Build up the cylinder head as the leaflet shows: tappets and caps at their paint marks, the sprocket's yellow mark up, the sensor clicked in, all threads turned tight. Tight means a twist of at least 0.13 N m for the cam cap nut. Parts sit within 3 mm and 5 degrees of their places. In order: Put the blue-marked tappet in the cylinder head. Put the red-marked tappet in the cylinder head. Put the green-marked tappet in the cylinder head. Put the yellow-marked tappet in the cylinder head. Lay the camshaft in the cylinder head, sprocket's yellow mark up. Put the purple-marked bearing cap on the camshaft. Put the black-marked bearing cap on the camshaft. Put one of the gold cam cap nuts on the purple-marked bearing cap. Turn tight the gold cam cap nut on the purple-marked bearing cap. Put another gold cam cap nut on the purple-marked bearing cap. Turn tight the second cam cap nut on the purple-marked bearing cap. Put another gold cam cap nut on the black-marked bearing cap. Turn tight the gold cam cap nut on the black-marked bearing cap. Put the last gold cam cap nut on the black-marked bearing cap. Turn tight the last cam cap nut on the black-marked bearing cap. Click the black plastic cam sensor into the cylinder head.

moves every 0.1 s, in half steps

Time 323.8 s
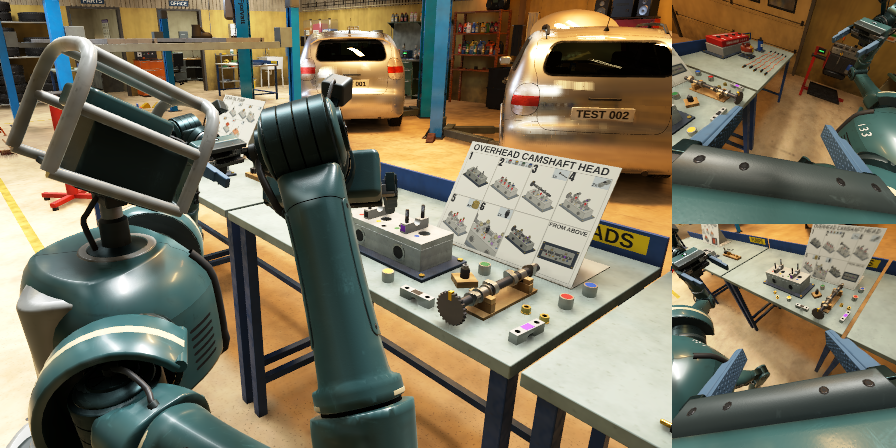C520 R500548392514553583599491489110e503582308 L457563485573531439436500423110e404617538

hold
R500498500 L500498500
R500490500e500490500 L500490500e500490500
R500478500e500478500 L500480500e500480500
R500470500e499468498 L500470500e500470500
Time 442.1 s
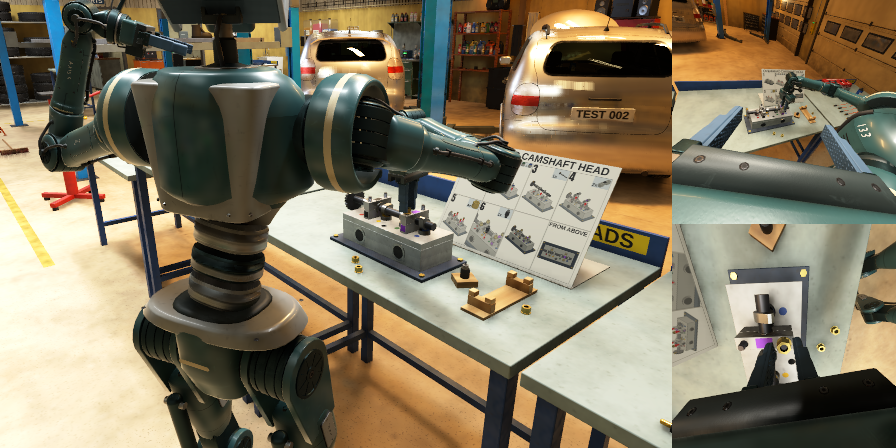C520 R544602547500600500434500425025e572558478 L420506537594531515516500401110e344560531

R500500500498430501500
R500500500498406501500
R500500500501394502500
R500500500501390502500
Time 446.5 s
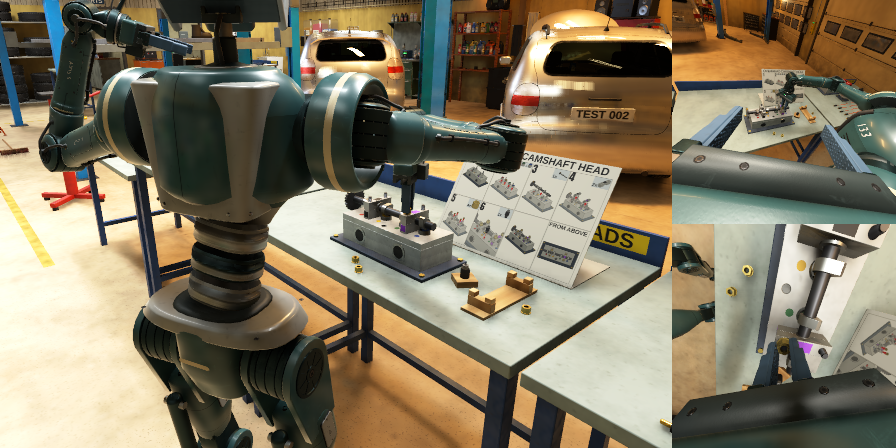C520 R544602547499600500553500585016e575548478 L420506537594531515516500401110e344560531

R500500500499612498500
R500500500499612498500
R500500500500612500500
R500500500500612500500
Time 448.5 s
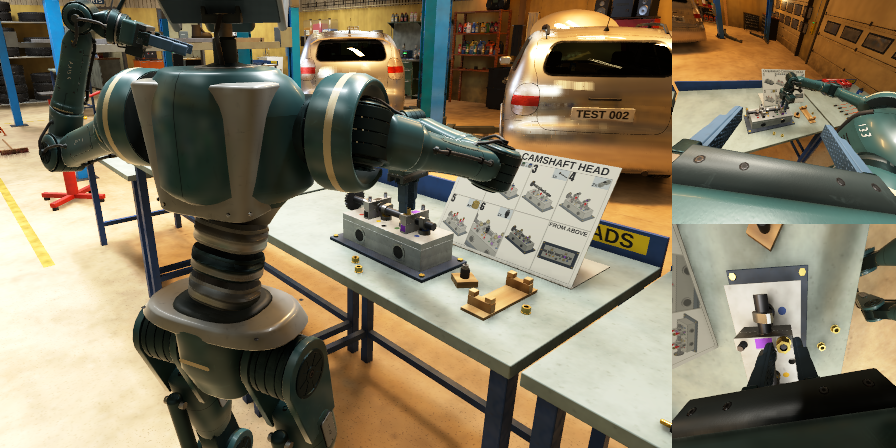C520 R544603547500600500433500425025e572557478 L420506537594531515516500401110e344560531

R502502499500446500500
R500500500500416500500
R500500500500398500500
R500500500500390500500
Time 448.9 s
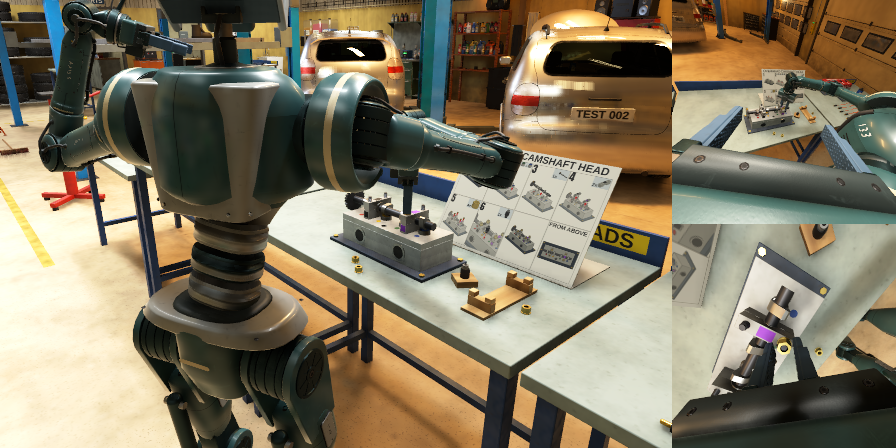C520 R544603547500600500492500400025e573556478 L420506537594531515516500401110e344560531

R500500500500388500500
R500500500500390500500
R500498500500390500500
R500500500500388500500
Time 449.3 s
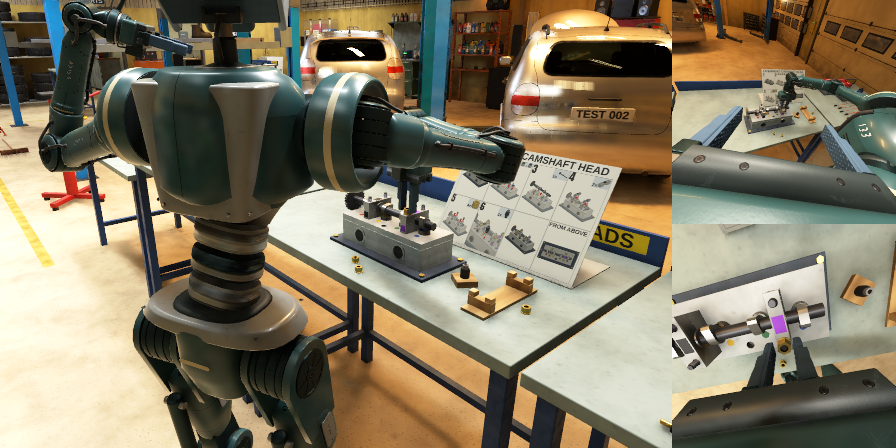C520 R544602547500600500560500420025e573553478 L420506537594531515516500401110e344560531

R500500500500388500500
R500500500500388500500
R500500500500388500500
R500500500500388500500
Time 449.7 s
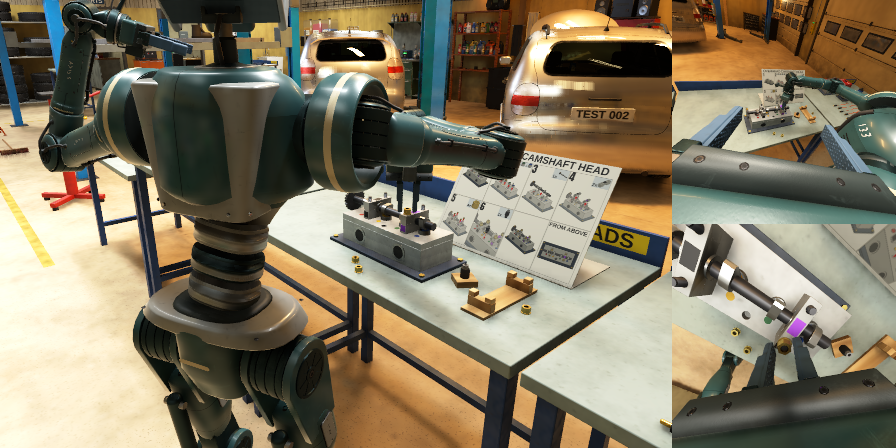C520 R544603547500600500600500491025e574551478 L420506537594531515516500401110e344560531

R502500499500390500500
R502500499500390500500
R500500500500388500500
R499500498500388500500
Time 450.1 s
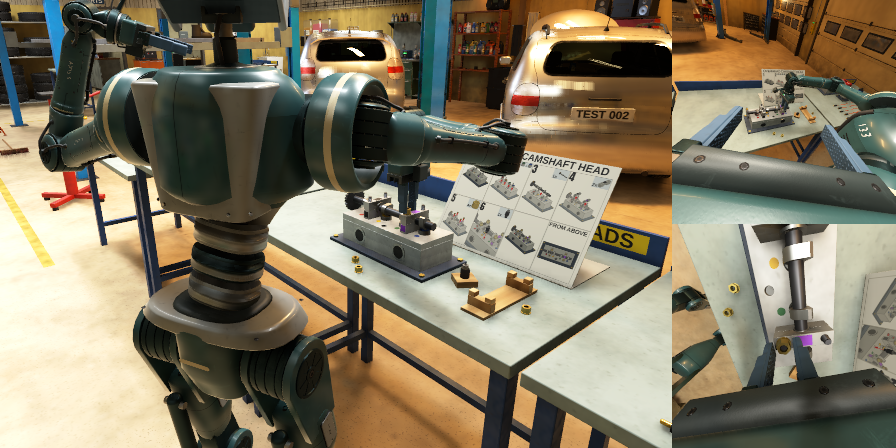C520 R544603547500600500566500575025e574550478 L420506537594531515516500401110e344560531

R499500498500388500500
R500500500499388503500
R500500500498388501500
R500500500500390500500
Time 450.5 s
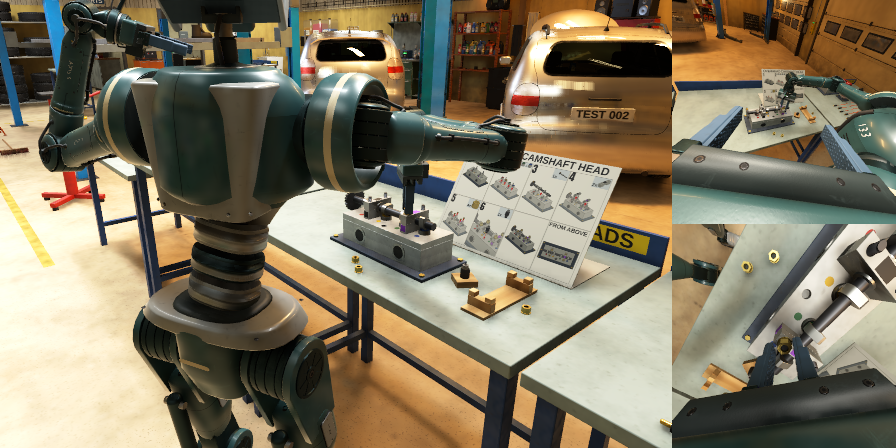C520 R544603547500600500489500599025e575548478 L420506537594531515516500401110e344560531

R498500501501388502500
R500500500501388502500
R500500500500388500500
R500500500500394500500
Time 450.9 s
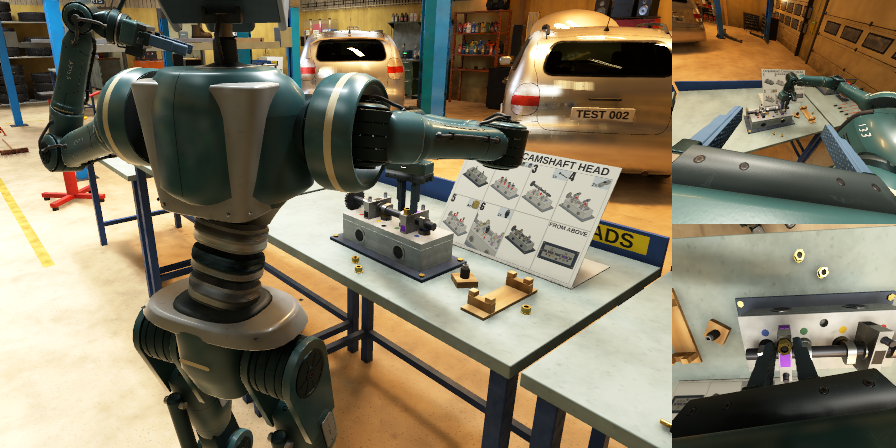C520 R544603547500600500419500559025e575547478 L420506537594531515516500401110e344560531

R500500500500404500500
R502500499500432500500
R500500500500468500500
hold
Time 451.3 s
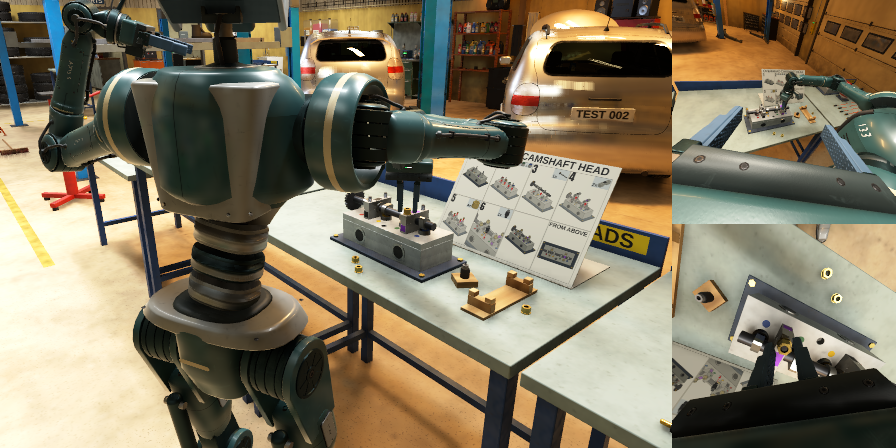C520 R544602547500600500402500522025e575546478 L420506537594531515516500401110e344560531

hold
R500500500500500500500
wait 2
R500500500500500500484
hold
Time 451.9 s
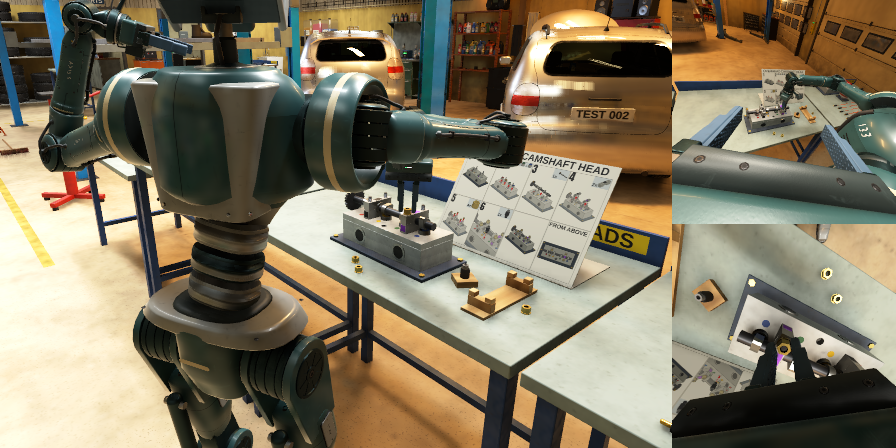C520 R544602547500600500402500522017e575546478 L420506537594531515516500401110e344560531

hold
hold
R500500500500518500500e502492499
R500500500500548500500
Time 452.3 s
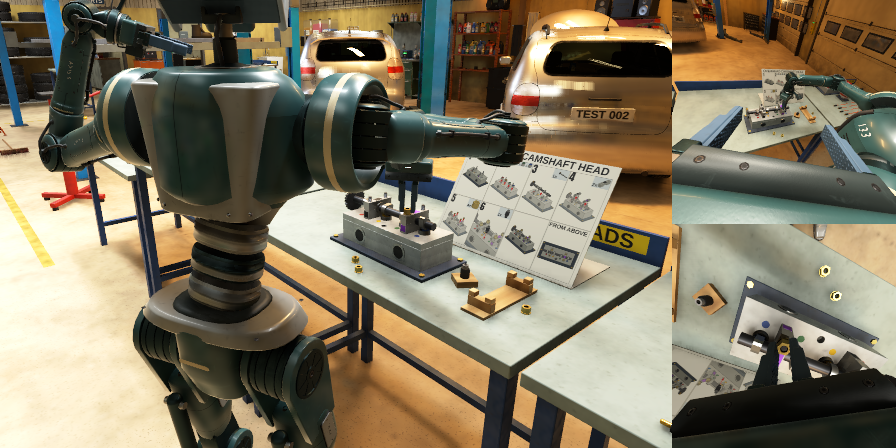C520 R544602547500600500405500531016e575546479 L420506537594531515516500401110e344560531

R500500500500576500500
R500500500500598500500
R500500500500608500500
R500500500499610498500
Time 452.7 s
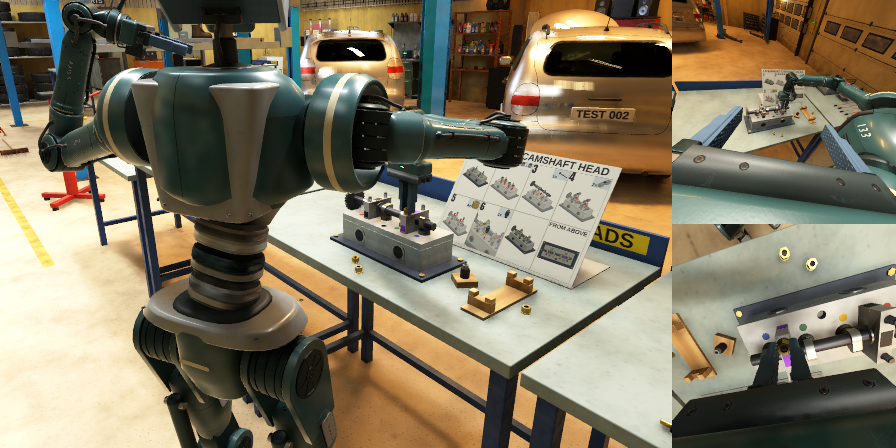C520 R544603547500600500450500587016e575546478 L420506537594531515516500401110e344560531

R500500500499612498500
R500500500500612500500
R502500499500612500500
R502500499500612500500
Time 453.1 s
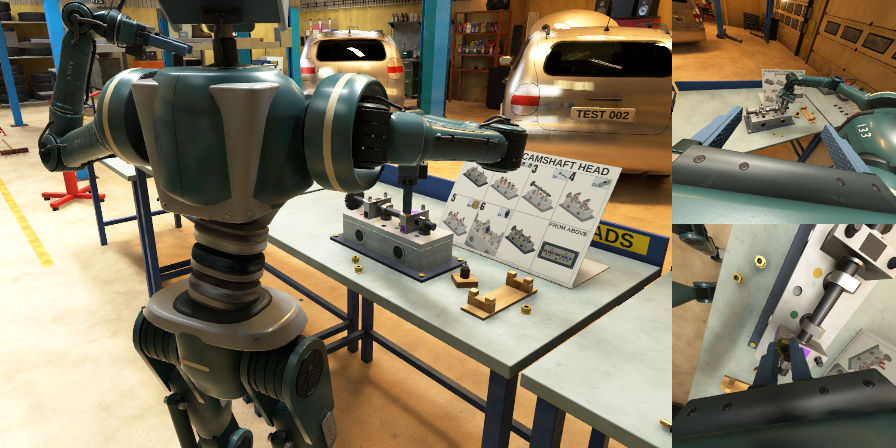C520 R544603547500600500531500595016e575548478 L420506537594531515516500401110e344560531

R502500499500612500500
R502500499500612500500
R502500499500610500500
R499500498500612500500
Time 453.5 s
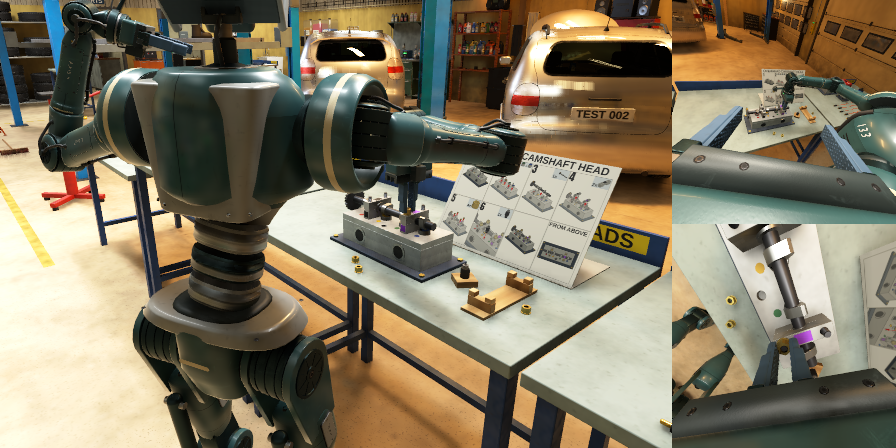C520 R544603547500600500586500551016e574550478 L420506537594531515516500401110e344560531

R499500498500612500500
R499500498500612500500
R499500498498612501500
R499500498498612501500
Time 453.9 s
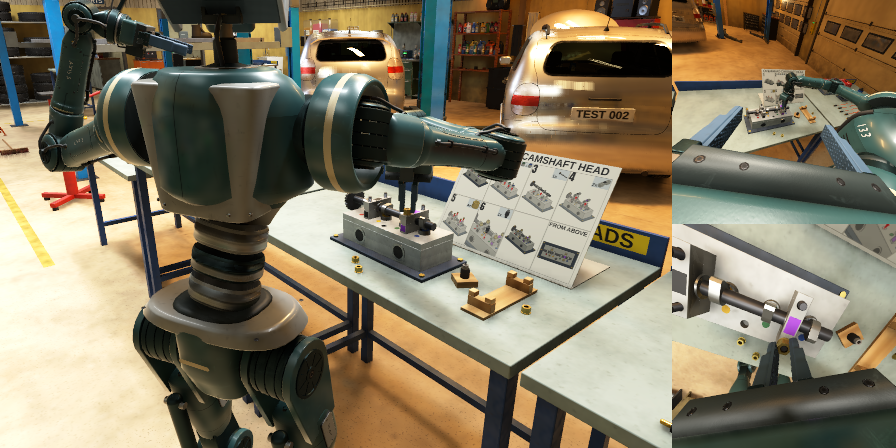C520 R544603547500600500592500460016e574552478 L420506537594531515516500401110e344560531

R499500498500610500500
R499500498500610500500
R499500498500604500500
R497500499498590501500
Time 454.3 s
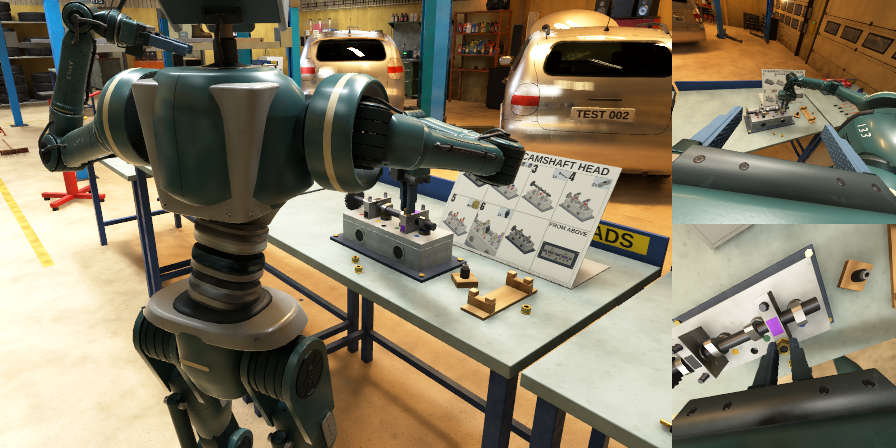C520 R544603547500600500544500410016e573554478 L420506537594531515516500401110e344560531

R498500501498572501500
R498500501500554500500
R498500501500544500500
R498500501500540500500
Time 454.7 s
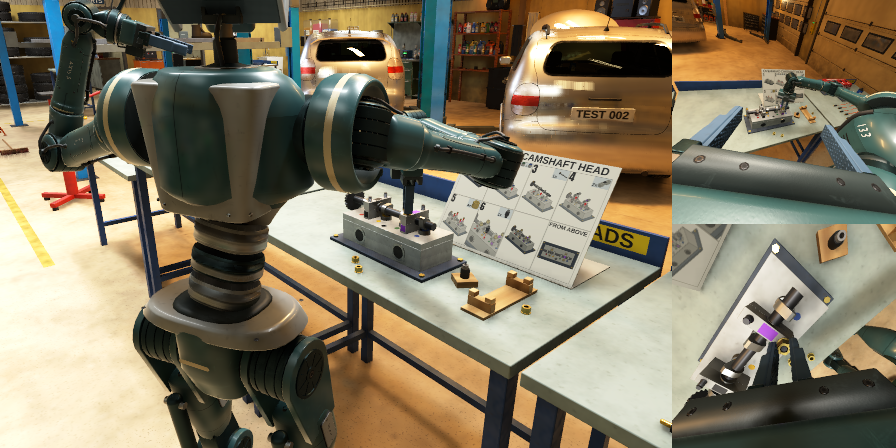C520 R544603547500600500497500400016e573556478 L420506537594531515516500401110e344560531

R498500501500540500500
R498500501500540500500
R498500501500540500500
R498500501500540500500e501494502
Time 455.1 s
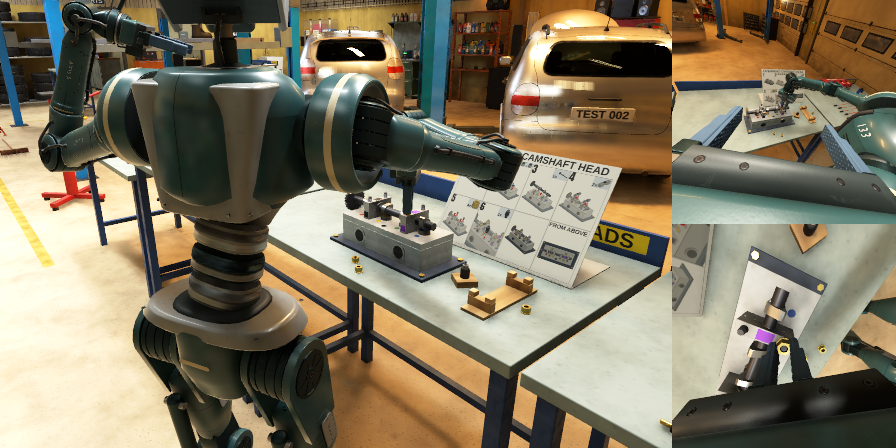C520 R544603547500600500468500405017e573557478 L420506537594531515516500401110e344560531

R500500500500488500500e500500500
hold
hold
hold
hold
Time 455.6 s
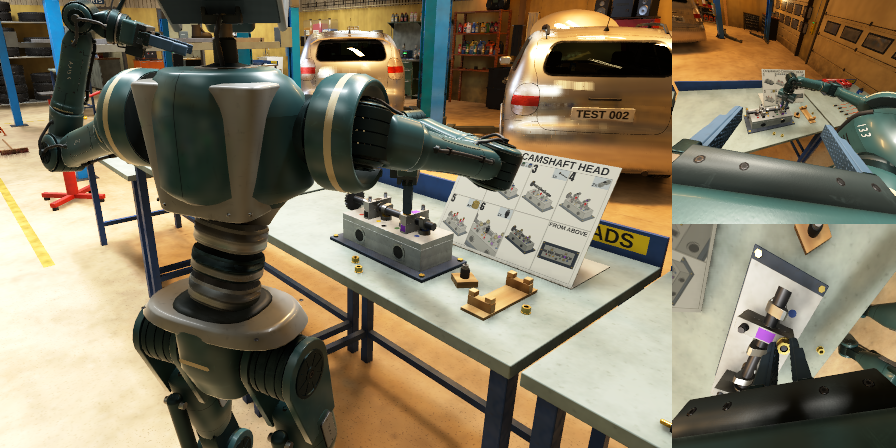C520 R544603547500600500477500403016e573557478 L420506537594531515516500401110e344560531

R500500500500500500510
R500500500500500500507
hold
hold
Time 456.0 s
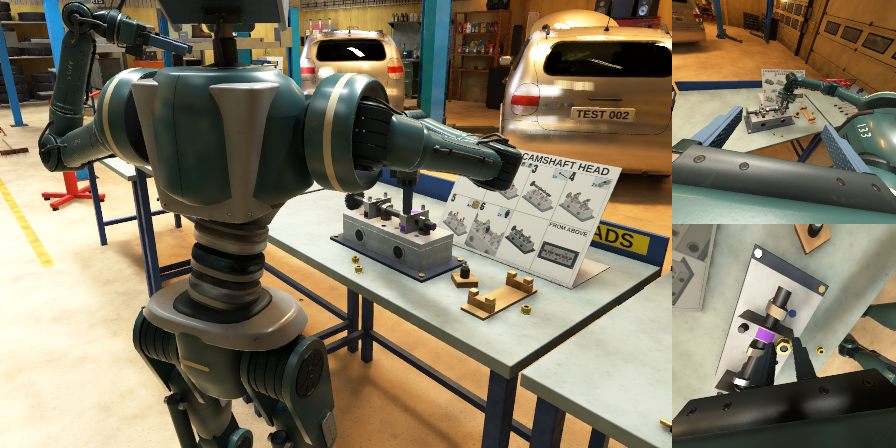C520 R544603547500600500476500403023e573557478 L420506537594531515516500401110e344560531

R501492497500490500512
R501470493500468500500
R506458473500448500500
R515464436500440500500
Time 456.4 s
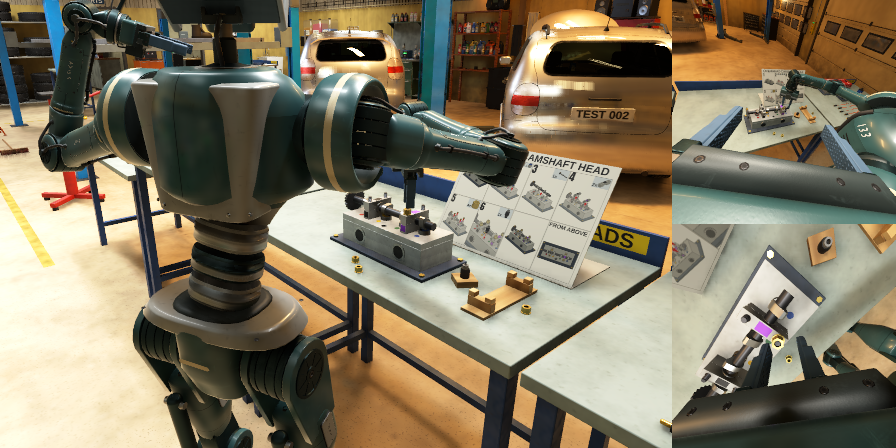C520 R545597543500600500504500400035e574554476 L420506537594531515516500401110e344560531

R525480405500440500500
R536498394498440501500
R542512398498440501500
R548522402498440501500
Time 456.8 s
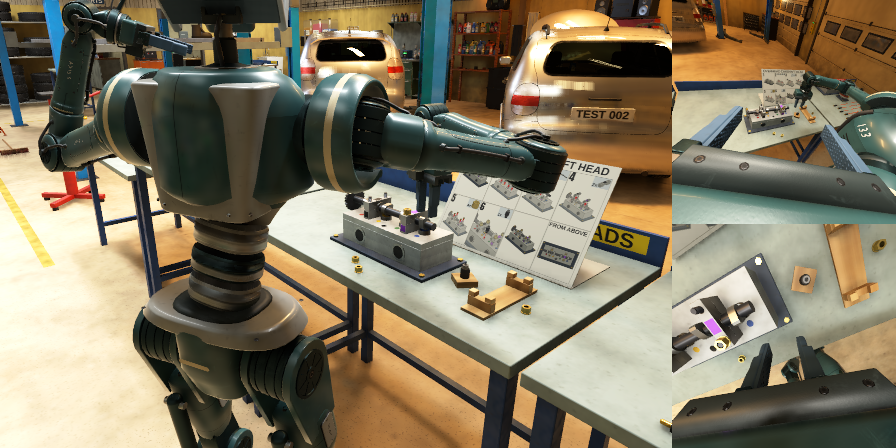C520 R553597521500600500547500412035e583551456 L420506537594531515516500401110e344560531

R552526406498440501500
R556532411499440503500
R561536416501440502500
R565540420500440500500
